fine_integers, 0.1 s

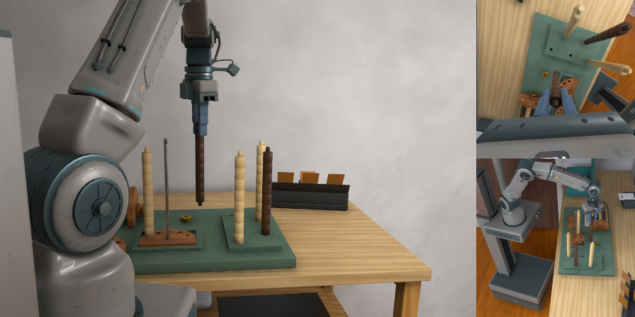R 611 -33 279, 1 0 -100, -81 -59 -1, 21. Base. Camera -384 -264 431, 97 13 -21, 14 -99 1
61084,-3326,27884,-27999,14195,-197,2077,0,0,0

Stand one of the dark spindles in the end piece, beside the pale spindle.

57480,553,27000,-28982,12007,-48,0,-6,0,1
